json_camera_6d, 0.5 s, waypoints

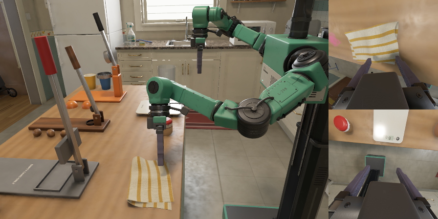R 160 -188 1070, 3 91 41, 10 -41 91, 80. L -11 158 753, 2 100 2, 1 -2 100, 72. Camera 485, -2 -91 -41
{"right": {"position": [0.160, -0.188, 1.070], "rotation": [-0.994, -0.017, 0.104, 0.102, -0.406, 0.908], "gripper": 0.080}, "left": {"position": [-0.011, 0.158, 0.753], "rotation": [-1.000, 0.023, 0.007, 0.007, -0.017, 1.000], "gripper": 0.072}}

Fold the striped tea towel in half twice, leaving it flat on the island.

{"right": {"position": [0.160, -0.189, 1.069], "rotation": [-0.995, -0.020, 0.102, 0.101, -0.407, 0.908], "gripper": 0.080}, "left": {"position": [-0.011, 0.162, 0.754], "rotation": [-1.000, 0.025, 0.008, 0.008, -0.011, 1.000], "gripper": 0.072}}
